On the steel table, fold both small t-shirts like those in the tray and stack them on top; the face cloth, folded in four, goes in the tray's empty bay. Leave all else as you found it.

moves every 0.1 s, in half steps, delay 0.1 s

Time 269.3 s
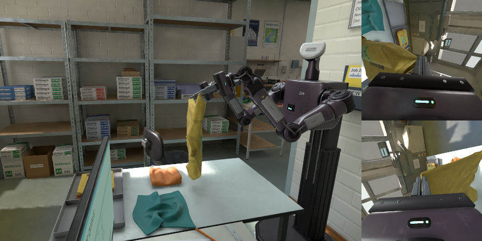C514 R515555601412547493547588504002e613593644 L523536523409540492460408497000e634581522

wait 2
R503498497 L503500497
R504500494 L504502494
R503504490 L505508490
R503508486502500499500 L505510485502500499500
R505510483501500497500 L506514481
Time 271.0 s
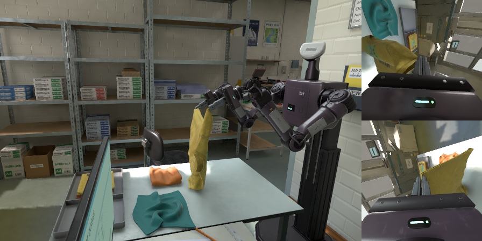C514 R526571593418556493556583505002e619600645 L536554515413548492452412496000e643595525

R558536502502500493500 L556534503501500491500
R556538503502500493500 L555536504501500491500
R551538505501500491500 L552536502501500491500
R549540506500500489500 L551536505501500491500
R551540505500500489500 L551538505501500491500
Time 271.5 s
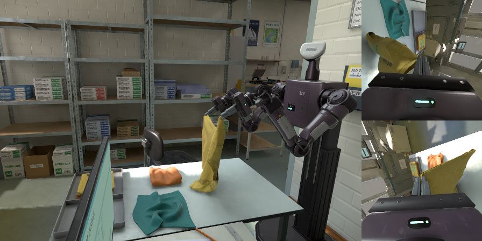C514 R541582594422562493562578505002e629607648 L550564515417555493445417495000e652604530

R551542505501502491500 L551540505501500491500
R550542508501500491500 L551540507501500491500
R550542509502500489500e536514517 L552542509501500491500
R551544507502500489500e535512519 L554544508500500489500
R551544507501500491500 L554542508500500489500e544524505
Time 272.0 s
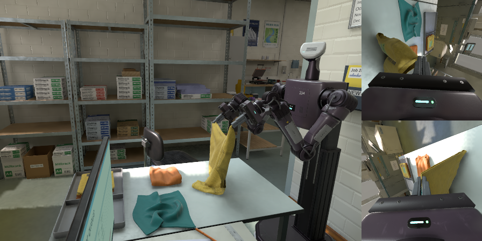C514 R553593596428569494569572506002e637611652 L563575517421561493439421494000e661610534

R552544509501500491500 L552544509501500491500e548524502
R550544509500500489500 L552544509501500491500e550522508
R550546508502500489500 L554544508501500491500e549518512
R550544508503500490500 L552544509500500489500e551516511
R550544509501500491500 L552546509500500489500e553514511
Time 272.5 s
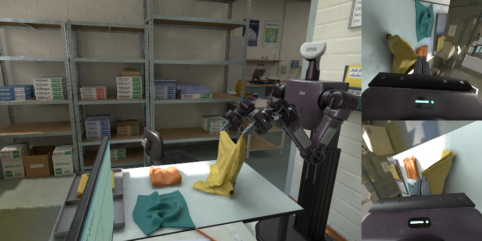C514 R567606598434575495575566507002e648614659 L578588519427568494432427494000e675616536

R550546509500500489500 L552546509501500491500e555512512
R550546509501500491500 L553546511503500490500e557510511
R548546510501500491500 L553546511502500489500
R548546510501500491500 L553546511500500489500
R550546509501500491500 L552546509500500489500
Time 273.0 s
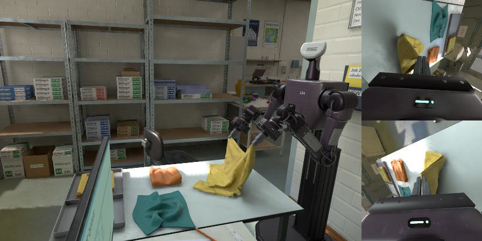C514 R580619600441581495581559507002e659614668 L592601522434575494425434493000e692619538

R548546510501500491500 L552548509501500491500
R548546510501500491500 L551548511501500491500
R548546510501500491500 L553548513500502489500
R546544509501500491500 L553550513502502489500
R544542510501500491500 L553550511503500490500
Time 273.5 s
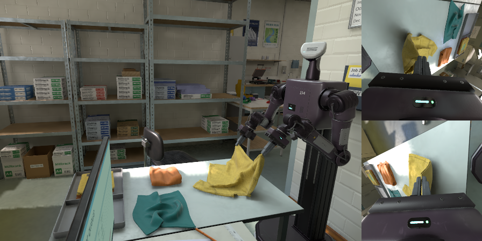C514 R594633603449586496585551507002e667608681 L607616525442581495419442493000e715618539

R544540510501500491500 L553550511501500491500
R542536510500500494500 L553548511501500491500
R539534509500500494500 L551546511501500491500e553480504
R535532509501500496500 L551546511499500492500e538482512
R535530509501500496500 L551548511502500493500e540484481
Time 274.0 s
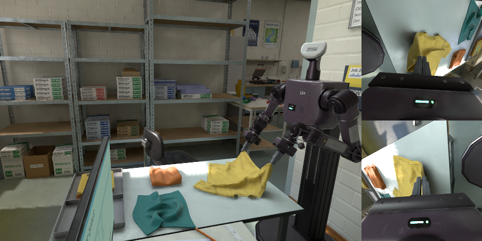C514 R605644606454589497588546507002e667601690 L622629528449586495414449493000e732612538

R535530509 L553550513502500493500e552474421
R534528507501500496500 L551548511502500493500e552460368
R530524506 L546546511502500493500e539442343
R530524506501500496500 L546546511502500493500e519428342
R527522509 L547546513502500493500e497420344
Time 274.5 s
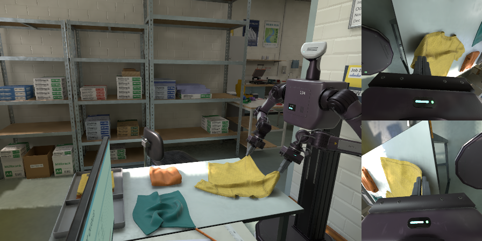C514 R613650608456590497590544508002e660594696 L633641530454589496412454492000e742603510

R529522509501500496500 L546542515e475420367
R522518509 L543538512501502496500e464434400
R524516506 L537532508501500496500
R515510505499500498500 L527524505501500496500
R514510503 L523520504
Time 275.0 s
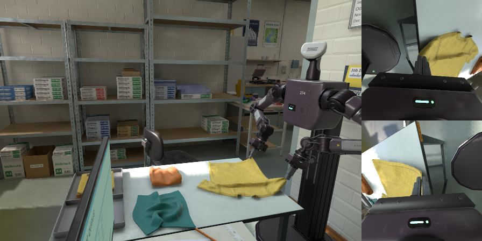C514 R619656610459591497591541507002e652588699 L645652533459591497409459492000e734583477

R512506504 L517512507
R503502503 L510506503
R504502501
L503500501
hold
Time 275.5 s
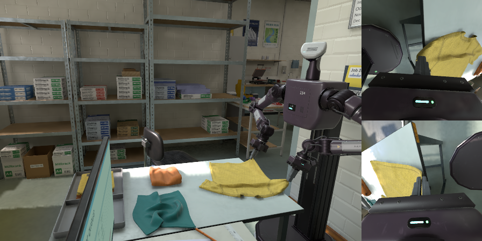C514 R620657610459591497591541507002e651587699 L647654533459591497409459492000e732581474

hold
hold
hold
L501500502
R501500502 L499500504
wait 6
R502500499
hold
Re497510492
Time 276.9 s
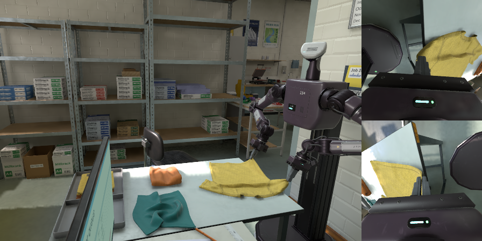C514 R620657610459591497591541507002e651587700 L647655534459591497409459492000e731582474

hold
Re497512491
Re493514488
Re491512486
Re493514486
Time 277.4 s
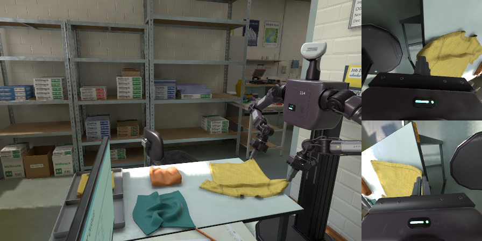C514 R620657610459591497591541507002e648589697 L647655534459591497409459492000e731582474

Re490514484
Re488512485
Re488512483
Re483512483
Re481510482
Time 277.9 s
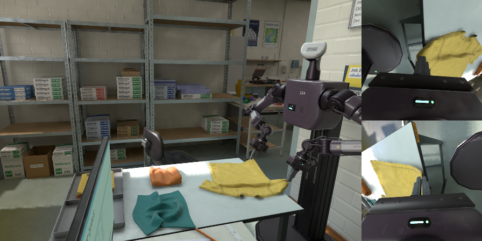C514 R620657610459591497591541507002e645591693 L647655534459591497409459492000e731582474

Re478506480
Re474504480
Re469500479
Re465494481
Re461490480
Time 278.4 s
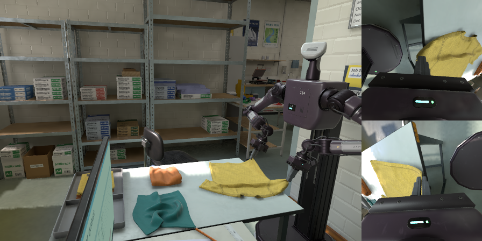C514 R620657610459591497591541507002e635592687 L647655534459591497409459492000e731582474

Re456484480
Re455478480
Re455474480
Re454470478
R503500501e453468477
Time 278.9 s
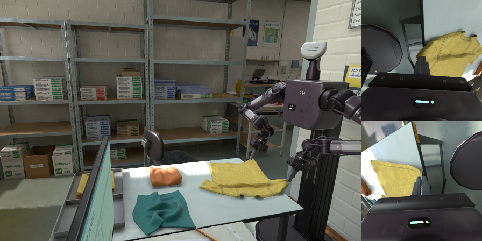C514 R620657610459591497591541507002e625587683 L647655534459591497409459492000e731582474

Re454466474
Re456464473
Re464468477 L503498501
R501498502e477478485 L501496502
R501496502501500497500e487486492 L499492503499500498500
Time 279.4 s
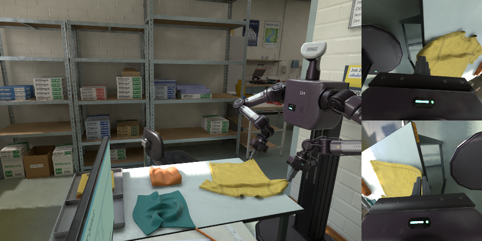C514 R620657610459591497591541507002e613577676 L646654534459591497409459493000e731582474

Re487488494 L497488503
R500494500499500498500 L494484506501500497500
R500492500501500496500e489484500 L489480506501500497500
R497492503501500496500e489478498 L488476502501500496500
R496492501501500496500e488478502 L485474499499500496500
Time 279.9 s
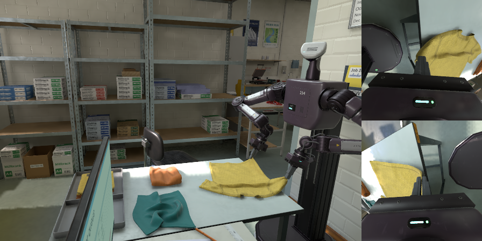C514 R619656610462592497592538508002e610573675 L643649534462592498408462492000e742591490

R497492503500502494500e492478507 L482474498498500494500
R494492502500502494500 L477474500499502492500e503576684
R492492503501500491500 L475476501501500491500e475564671
R491494503501500491500 L465472502501500491500e444552633
R488494502500502489500 L458472502500500489500e422548601
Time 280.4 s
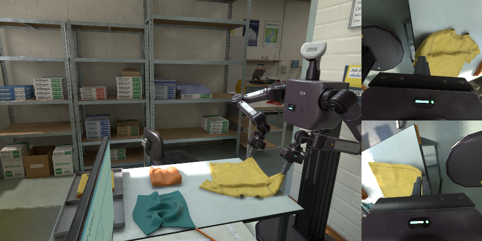C514 R617654611469595498595531507002e609568678 L637642534469595497405469493000e740608533

R486494503500502489500 L454474502500502489500
R488494502500502487500 L449476501500502489500
R488496502500502487500 L448480502500502487500
R486498503502502487500 L448486502500502487500
R484500504502502487500 L446492503502500487500
